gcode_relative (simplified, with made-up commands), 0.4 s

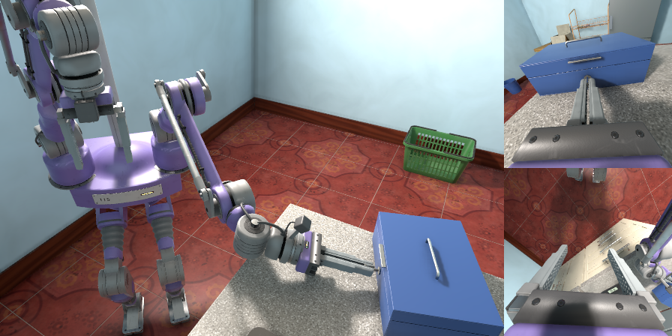R 453 40 1103, 0 0 -100, 0 100 0, 80. L 679 511 906, 42 89 -19, 90 -44 -6, 3. Camera 1103 164 1486, -80 21 -56, 25 97 0

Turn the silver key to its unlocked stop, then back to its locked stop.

T2 G91 G1 X0.0 Y0.0 Z0.0 A0.0 B0.2 C0.1 S24.1
